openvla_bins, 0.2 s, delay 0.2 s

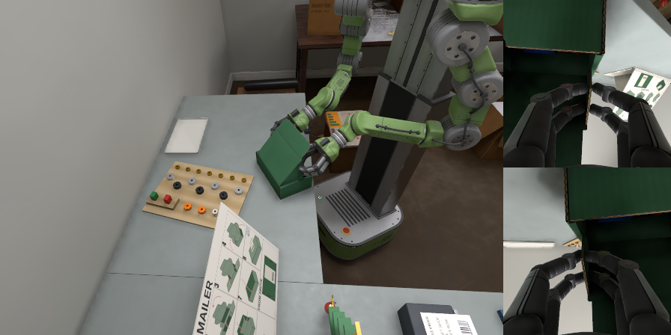R 95 -119 1102, -79 59 16, 33 64 -69, 0, tips 18 -10 144, 18 2 140, -18 6 143, -18 -6 141. L 176 3 977, -78 61 14, 42 67 -62, 5, tips 18 14 143, 18 -7 139, -18 -10 142, -18 10 141. Base. Camera 852, -8 -68 -73

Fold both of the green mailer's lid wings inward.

128 128 128 128 128 128 1 128 128 128 128 128 128 128 128 128 128 128 128 142 110 128 92 156 135 29 128 131 130 128 123 131 128 125 130 128 132 130 128 128 128
